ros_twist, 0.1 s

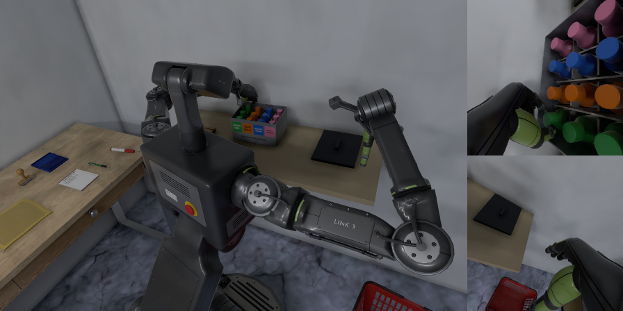R 364 -339 263, 1 0 -100, 100 0 1, 96, tips 15 -12 123, 21 106 124, 4 106 125, -13 107 122, -28 104 102. L 596 319 115, 21 41 -89, -88 48 1, 10, tips 16 -30 124, 16 -65 125, 6 -45 62, -10 -42 56, -22 -42 51. Base. Camera -358 -537 797, 55 58 -60, 66 -74 -10

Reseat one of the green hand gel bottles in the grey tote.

right_twist: {linear: {x: 0.000, y: 0.000, z: 0.000}, angular: {x: 0.00, y: 0.00, z: 0.00}}
right_gripper: {position: 0.096}
right_thumb: {thumb_x: 0.000, thumb_y: 0.000, thumb_z: 0.000}
right_index: {index_x: 0.000, index_y: 0.000, index_z: 0.000}
right_middle: {middle_x: 0.000, middle_y: 0.000, middle_z: 0.000}
right_ring: {ring_x: 0.000, ring_y: 0.000, ring_z: 0.000}
right_little: {little_x: 0.000, little_y: 0.000, little_z: 0.000}
left_twist: {linear: {x: -0.001, y: -0.001, z: -0.011}, angular: {x: 0.00, y: 0.00, z: 0.00}}
left_gripper: {position: 0.000}
left_thumb: {thumb_x: -0.008, thumb_y: 0.060, thumb_z: 0.020}
left_index: {index_x: -0.010, index_y: -0.060, index_z: 0.020}
left_middle: {middle_x: 0.000, middle_y: 0.000, middle_z: 0.000}
left_ring: {ring_x: 0.000, ring_y: 0.000, ring_z: 0.000}
left_little: {little_x: 0.000, little_y: 0.000, little_z: 0.000}
cmd_vel: {linear: {x: 0.000, y: 0.000}, angular: {z: 0.00}}
